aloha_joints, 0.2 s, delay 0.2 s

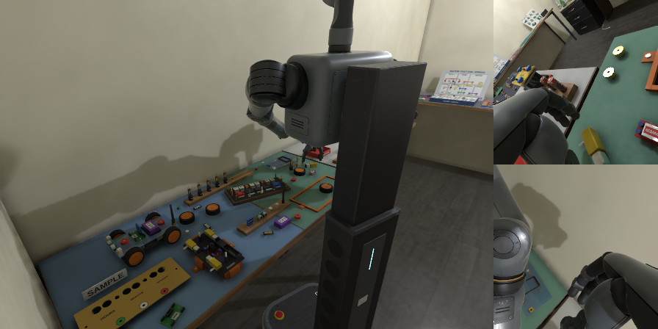R joints -1 49 8 127 62 -81 -6, 492 -322 270, -1 0 -100, 85 53 -1, 27, tips 17 25 123, 25 69 125, 6 69 125, -13 40 67. L joints 70 -8 -103 36 -49 33 103, 430 -282 49, 11 -3 -99, 28 96 0, 77, tips 17 0 124, 28 -93 125, 6 -94 125, -13 -41 66. Torso joints 788. Base. Camera -551 635 632, 80 -43 -42, -49 -87 -4
[1.215, -0.146, -1.791, 0.633, -0.851, 0.569, 1.798, 0.80, 0.017, 0.000, 0.124, 0.028, -0.093, 0.125, 0.006, -0.094, 0.125, -0.013, -0.041, 0.066, -0.016, 0.852, 0.142, 2.214, 1.083, -1.422, -0.108, 0.28, 0.017, 0.025, 0.123, 0.025, 0.069, 0.125, 0.006, 0.069, 0.125, -0.013, 0.040, 0.067, 0.788, 0.000, 0.000, 0.000]

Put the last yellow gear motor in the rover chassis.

[1.212, -0.144, -1.806, 0.641, -0.862, 0.553, 1.806, 0.80, 0.017, 0.000, 0.124, 0.028, -0.093, 0.125, 0.006, -0.094, 0.125, -0.013, -0.041, 0.066, -0.016, 0.852, 0.143, 2.214, 1.083, -1.422, -0.109, 0.28, 0.017, 0.025, 0.123, 0.025, 0.069, 0.125, 0.006, 0.069, 0.125, -0.013, 0.040, 0.067, 0.788, 0.000, 0.000, 0.000]
